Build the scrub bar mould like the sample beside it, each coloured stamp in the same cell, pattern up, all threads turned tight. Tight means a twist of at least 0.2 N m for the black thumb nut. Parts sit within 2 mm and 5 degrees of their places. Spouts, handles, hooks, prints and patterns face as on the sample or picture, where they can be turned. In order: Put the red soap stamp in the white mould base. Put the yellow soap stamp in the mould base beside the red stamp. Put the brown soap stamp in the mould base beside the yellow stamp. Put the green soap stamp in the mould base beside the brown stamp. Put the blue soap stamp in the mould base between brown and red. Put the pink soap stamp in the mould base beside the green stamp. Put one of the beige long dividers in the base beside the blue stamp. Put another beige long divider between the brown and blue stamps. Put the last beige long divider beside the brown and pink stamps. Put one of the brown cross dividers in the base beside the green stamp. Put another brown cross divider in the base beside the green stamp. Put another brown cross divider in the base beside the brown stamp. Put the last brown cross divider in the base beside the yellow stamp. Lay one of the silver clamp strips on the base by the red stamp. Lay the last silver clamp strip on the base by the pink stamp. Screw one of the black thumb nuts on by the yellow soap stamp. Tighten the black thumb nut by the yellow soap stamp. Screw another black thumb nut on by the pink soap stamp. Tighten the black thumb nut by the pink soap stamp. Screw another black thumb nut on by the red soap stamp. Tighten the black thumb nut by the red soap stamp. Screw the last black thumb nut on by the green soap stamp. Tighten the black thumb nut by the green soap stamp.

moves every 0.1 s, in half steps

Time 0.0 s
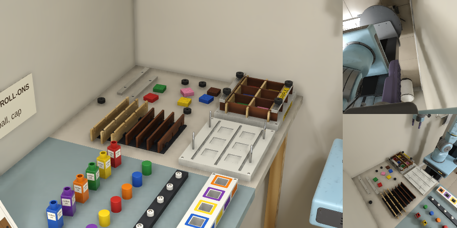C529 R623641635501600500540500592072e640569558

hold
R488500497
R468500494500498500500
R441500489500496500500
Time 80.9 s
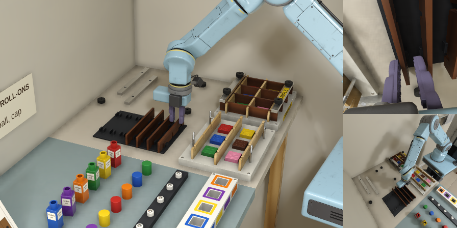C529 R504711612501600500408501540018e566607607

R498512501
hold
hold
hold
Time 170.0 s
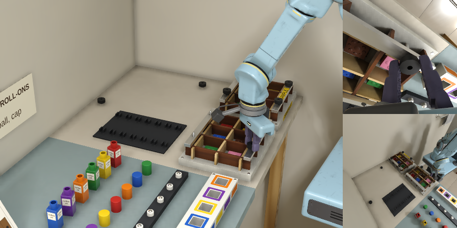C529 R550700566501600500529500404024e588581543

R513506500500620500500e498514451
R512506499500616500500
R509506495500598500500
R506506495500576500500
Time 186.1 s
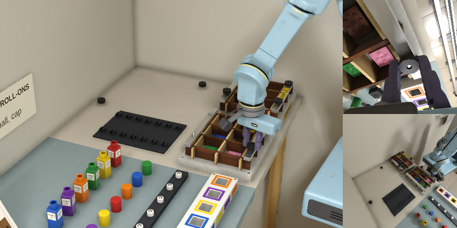C529 R548701565500600500577500436023e588581547

R500504500500514500500
R499504498
hold
R499504498500506500500
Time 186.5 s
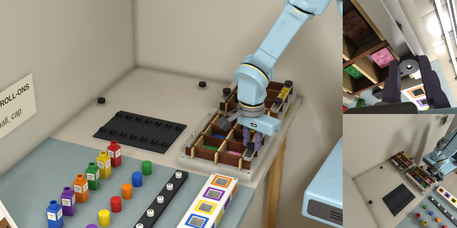C529 R548701565501600500575500434023e588581546

R501504502500524500500
R502502503500548500500
R505502504500574500500
R508504504500594500500
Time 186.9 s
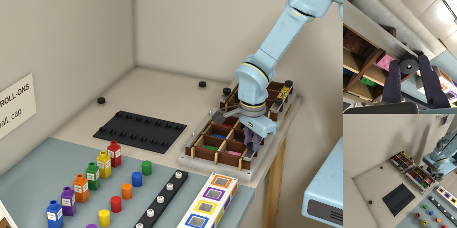C529 R549701566501600500542500409023e588581543

R510504503500602500500
R510504503500598500500
R508504501500584500500
R506504501500564500500
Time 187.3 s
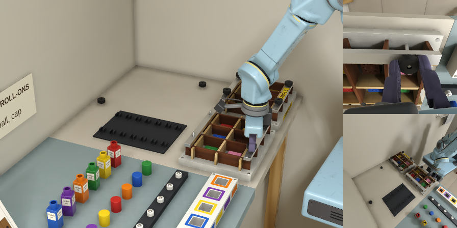C529 R551701566500600500480500402023e588583536

R503502500503538500500
hold
hold
hold
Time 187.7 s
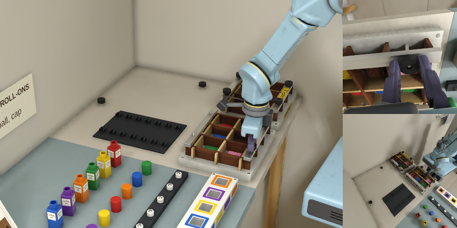C529 R551701566500600501470501405023e588584533

R498502501500504500511
hold
R500502500
hold
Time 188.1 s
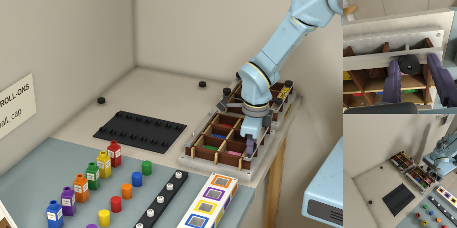C529 R551701566500600501469501405034e588584533

R501490502
R502472506
R496464528500492500500
R482474565500474500500
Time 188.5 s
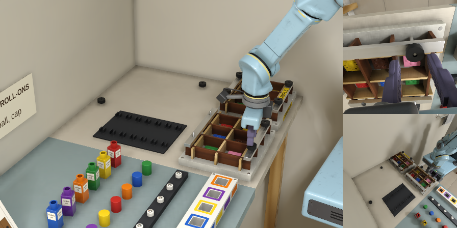C529 R551695570500600501473501404034e591582535

R471488593500462500500
R469494604500456500500
R470496606500454500500
R470498606500456500500
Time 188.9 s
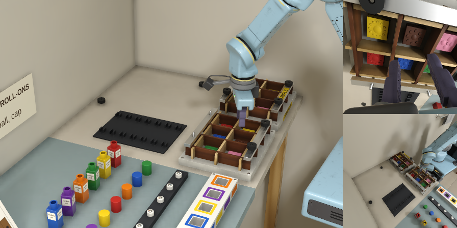C529 R544694593500600500506500400034e583583549

R470500606500456500500
R471500603500456500500
R470500606501454502500
R469500607501454502500
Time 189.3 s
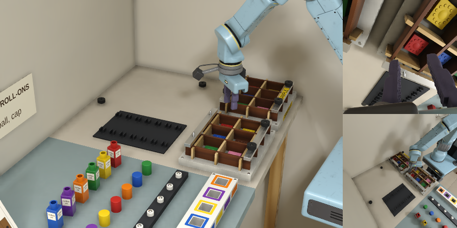C529 R538694616500600500539500408034e575587566

R469498604500456500500
R470498606502456499500
R472500608501454502500
R469500604501454502500
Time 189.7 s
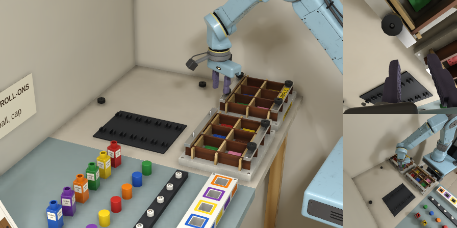C529 R532694639500600500568500426034e569593583

R469500604500456500500
R469500604500456500500
R471502603501456502500
R471504600501456502500
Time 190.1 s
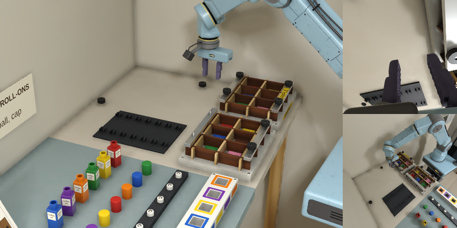C529 R526694662501600500588500453034e566603600

R473510596501460502500
R475518589501462502500
R478530580500466500500
R482544565500472500500
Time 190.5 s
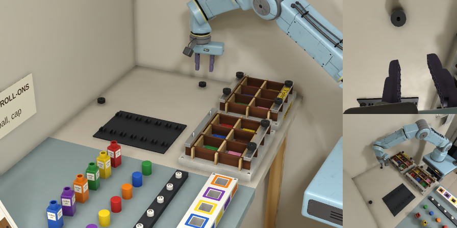C529 R521699680501600500598499478034e565617616

R487550545501480502500
R493544523
R496530508503498500500
R498516501
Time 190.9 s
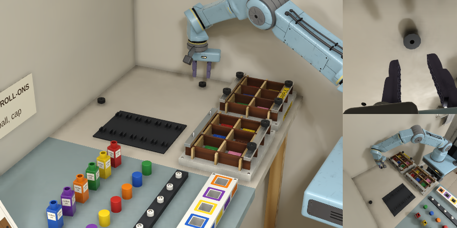C529 R519707685501600501599500485034e563626623

R500504500500500500500
hold
hold
R502510506
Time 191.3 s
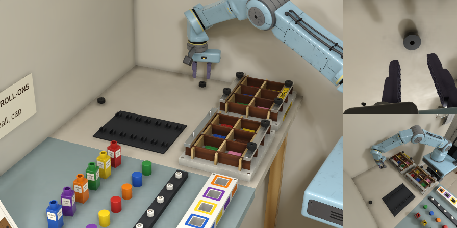C529 R519708685500600501599500485034e563626623

R508522514
R511532517
R510534513499500498500
R506530505
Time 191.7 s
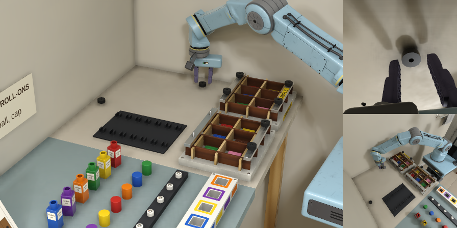C529 R521714688501600500599499485034e563630626

R506522501500500500466
R504512499
hold
hold
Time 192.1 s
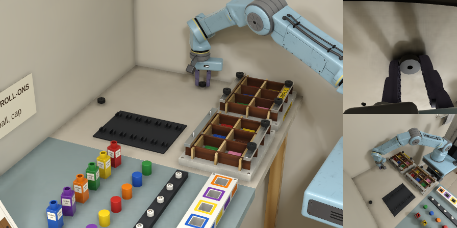C529 R522716688501600500599499485025e563631626

R499498498500498500500
R499484496500492500500
R500470487500480500500
R503470465500448500500
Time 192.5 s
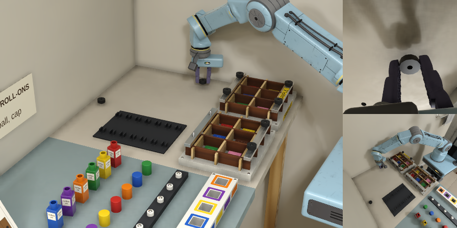C529 R522712686501600500600499497025e564628625

R505478444500416500500
R507482437500402500500
R507482434500398500500
R507484434502398499500
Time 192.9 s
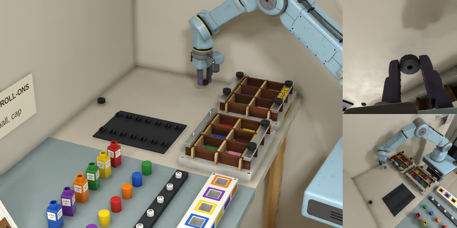C529 R523709672501600500576499565025e569616621

R506482432502396499500
R507484434499398498500
R507484434499398498500
R506484435500400500500
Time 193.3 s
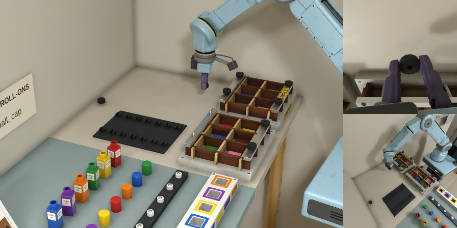C529 R525705657501600501509499600025e575606617

R506482435498400501500
R507484434497398500500
R508484435499398498500
R507484434500398500500
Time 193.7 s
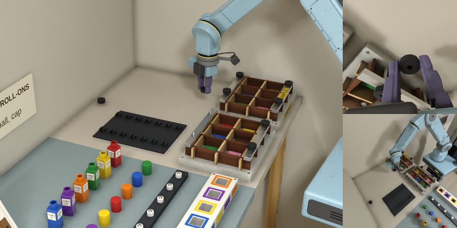C529 R526702643501600500437500577025e582599615

R507484434500398500500
R507484434499400498500
R506484435499398498500
R506484435498398501500
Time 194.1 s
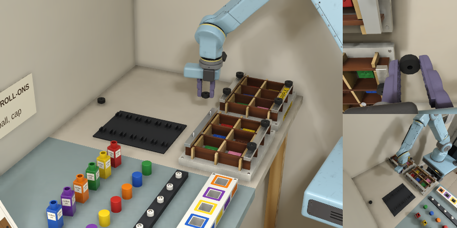C529 R527698629501600501401501511025e587594613

R507484434498398501500
R507484434499398498500
R505484438499404498500
R505488451497422500500
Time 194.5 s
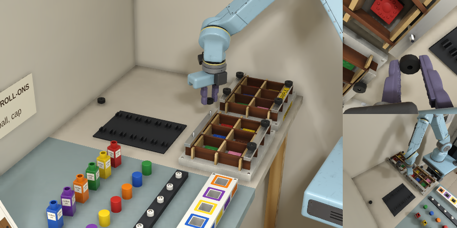C529 R528695615501600501419501442025e590591612

R505492464497444500500
R501496482500470500500
hold
R500500500
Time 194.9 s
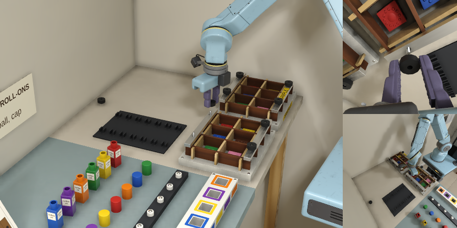C529 R529694611501600501431501427025e591591611

hold
R500502500500500500500
R500510500
R499518498498498501500
R497520500498494501500
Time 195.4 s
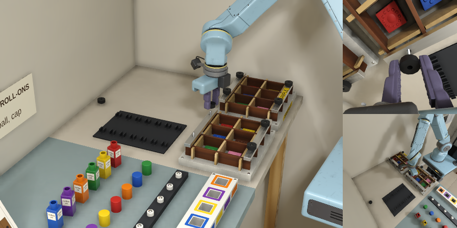C529 R529696611501600500432501427025e591592612

R497516502500486500500
R497512502501464502500
R495508504501444502500
R495506504500434500500
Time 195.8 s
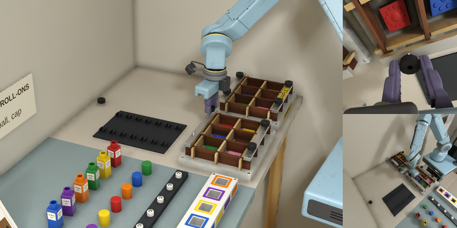C529 R528699612500600501453501412025e590594615

R492504503499438498500
R497502502500462500500
R500502500500486500500
hold
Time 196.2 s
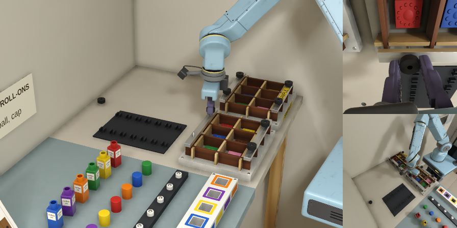C529 R527699612500600500481500402025e590596618

hold
R500506500
R500510500500506500500
R502508499500528500500
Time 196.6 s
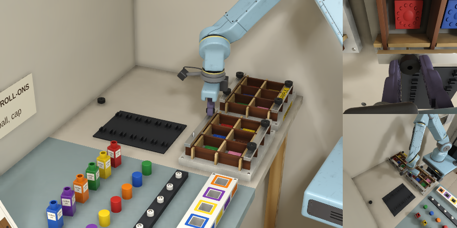C529 R527700612500600500479500402025e589597618

R506504498500554500500
R506504495500580500500
R508504494500600500500
R505504491500608500500
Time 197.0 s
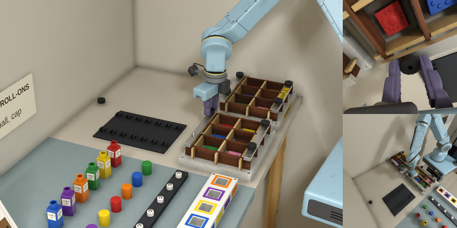C529 R529700611500600500431500427024e588594613

R504504489500612500500
R501504489500612500500
R500504487500614500500
R496504488500614500500
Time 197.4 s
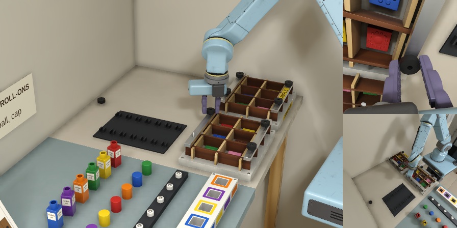C529 R529700609500600500400500502024e586590605

R494504489500618500500
R493504490500618500500
R490504490500620500500
R488504494500620500500
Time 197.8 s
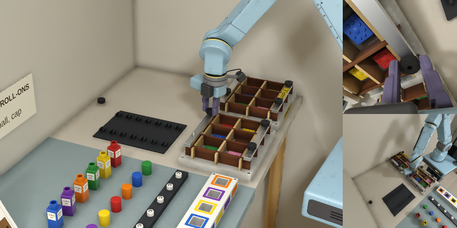C529 R528700607500600500437500578024e582589596

R486504495500620500500
R486506498500618500500
R486506501500620500500
R488506504500620500500
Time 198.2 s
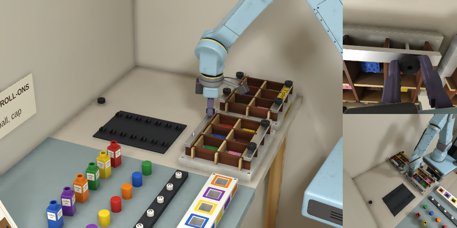C529 R526700606500600501521499598024e577589588

R489506506500618500500
R490506507500618500500
R493506510500620500500
R496506511498618501500
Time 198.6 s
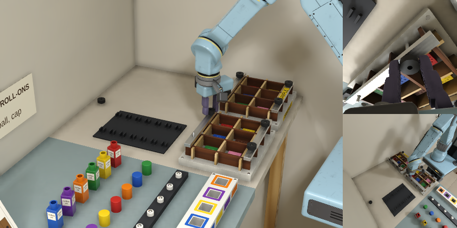C529 R524700608501600501589499546024e573590580

R497506512498620501500
R501506512500618500500
R503506510500622500500
R505506509500618500500
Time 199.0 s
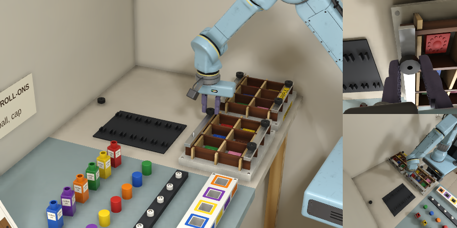C529 R524700611501600501592500461024e569592573

R507506510498620501500
R509506505498620501500
R511506504500620500500
R511506501500620500500
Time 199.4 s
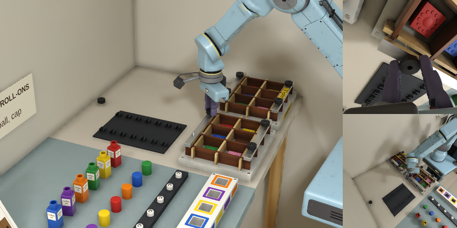C529 R526700612500600500528500404024e565595565

R512506499500620500500
R511508494500620500500
R510508493500620500500
R507508492500606500500
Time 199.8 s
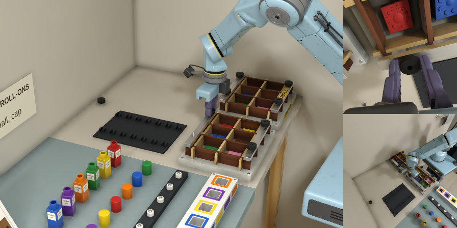C529 R528700612500600500444500417024e560600554

R504508492500586500500
R501506494500554500500
hold
R499506498500506500500
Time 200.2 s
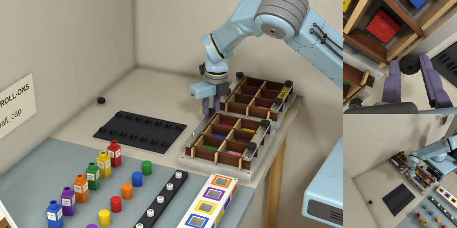C529 R529700611500600500415500448024e557604549

hold
R497506500499500498510
R497506500500500500509
hold
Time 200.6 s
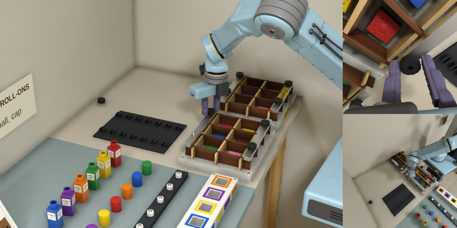C529 R529701611500600500414500448032e557605549

R498504497500500500500
hold
R498500501500482500500
R500496507500456500500
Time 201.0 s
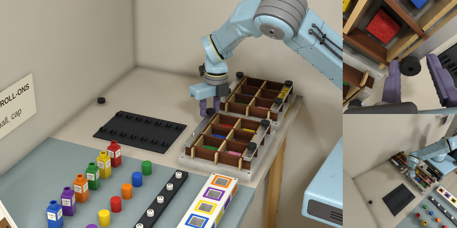C529 R529701611501600501417501444034e557604549

R497494512500428500500
R491496512500402500500
R488498507500388500500
R485500504500382500500
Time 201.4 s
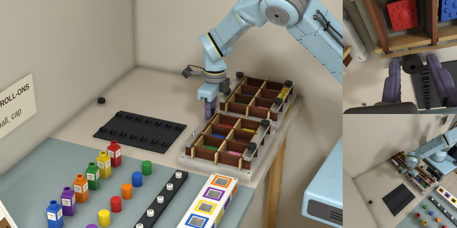C529 R528700613501600501470501404034e561599558

R483500501500382500500
R483500498500384500500
R485498494500380500500
R487500490500384500500
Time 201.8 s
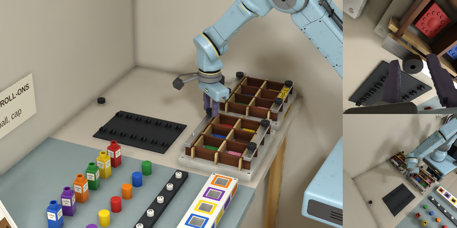C529 R524700613501600501556500417034e565594568

R490500487500382500500
R493500485499384498500
R496498485499382498500
R498500484500384500500
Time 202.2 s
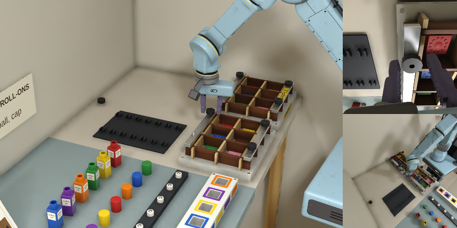C529 R523700610501600500600499491034e570592576

R503500485500384500500
R506500485500382500500
R510500487500384500500
R511500489500386500500
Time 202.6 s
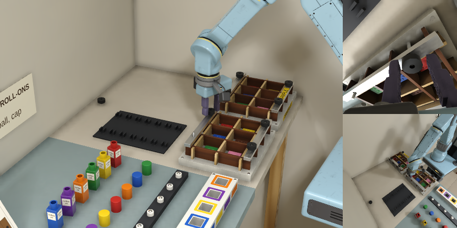C529 R524700607501600500570499571034e574590583

R514500492500384500500
R516500495500384500500
R517500499500384500500
R515500503500384500500
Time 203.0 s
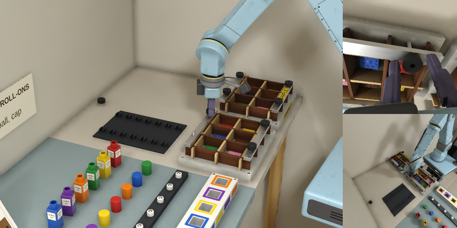C529 R527700605501600501490499599034e579588590

R515500506500382500500
R515500509500382500500
R511500511500384500500
R508500514499384498500
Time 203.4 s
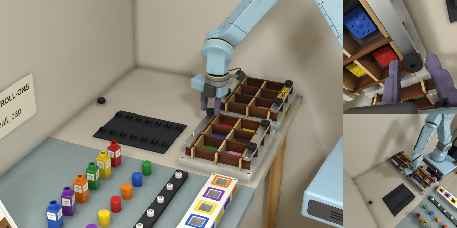C529 R530700607500600501416500555034e584588599

R505500516499384498500
R502500516500388500500
R498500514500390500500
R495500514500390500500
